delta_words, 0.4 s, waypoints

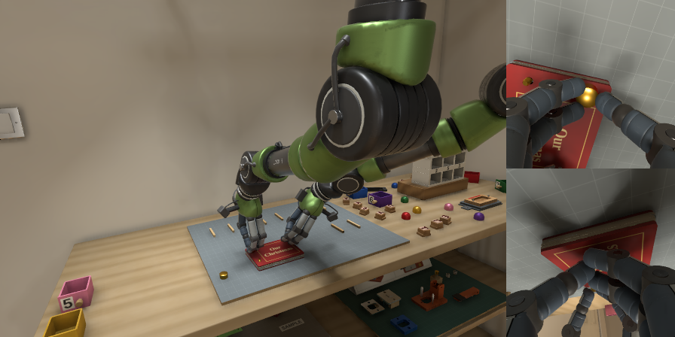R 70 373 706, -60 79 -16, 19 -5 -98, 0, tips 0 -5 144, 12 3 144, -12 4 146. L -31 374 685, 0 100 0, -51 0 86, 8, tips 0 13 145, 12 -13 146, -12 -12 146. Base. Camera 415, -2 24 97, 100 7 0

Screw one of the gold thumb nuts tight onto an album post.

R right 3 down 3 tipaway 0t500501500i500502501m500501499 L left 1 down 1 ccw 1 close 3t500499500i500501500m500501500 B500500500
